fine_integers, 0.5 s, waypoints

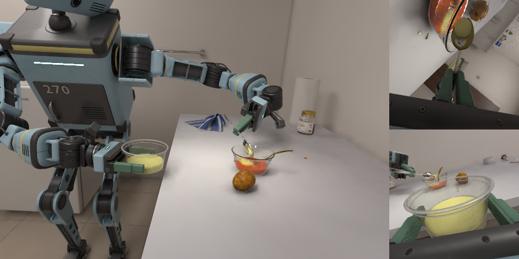R 459 352 792, 11 99 0, 99 -11 0, 103. L 318 615 847, 64 -65 -41, 51 -3 86, 7. Camera 1107 474 1074, -96 1 -28, -1 100 5
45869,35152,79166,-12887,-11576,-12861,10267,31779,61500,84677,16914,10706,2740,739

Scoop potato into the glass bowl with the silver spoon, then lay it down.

45846,35163,79189,-12859,-11560,-12865,9724,32105,61575,86224,14325,11421,1978,33
